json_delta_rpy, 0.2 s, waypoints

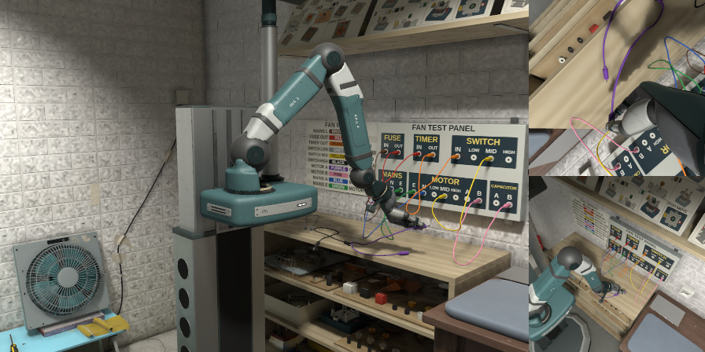R 298 464 106, 81 45 -37, -58 56 -59, 0, tips 15 37 125, 16 59 126, 7 44 64. Base. Camera 1095 -803 457, -76 63 -14, 64 77 -1

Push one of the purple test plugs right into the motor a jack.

{"arm": {"position": {"x": 4.1, "y": 7.7, "z": 12.3}, "rotation": {"roll": -4.4, "pitch": -4.1, "yaw": 5.2}, "thumb": {"thumb_x": 1.0, "thumb_y": 7.6, "thumb_z": -2.5}, "index": {"index_x": 1.2, "index_y": -8.4, "index_z": -2.4}, "middle": {"middle_x": 0.0, "middle_y": 0.0, "middle_z": 0.2}}, "base": {"forward": 0.1, "left": 0.0, "turn_left": 0.0}}
